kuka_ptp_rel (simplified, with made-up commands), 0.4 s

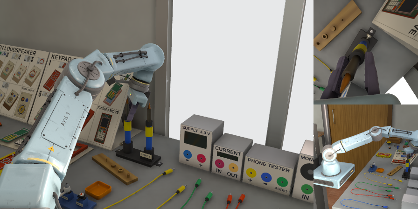R joints -33 67 -57 44 20 126 -3, 677 238 148, -25 25 -94, 70 71 0, 30. Torso joints 499. Camera -170 -381 568, 80 48 -35, 52 -85 2

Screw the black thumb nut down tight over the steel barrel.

PTP_REL {A1 -3.25, A2 -1.31, A3 -4.31, A4 8.34, A5 8.14, A6 -5.90, A7 10.90}
GRIP(16.6)
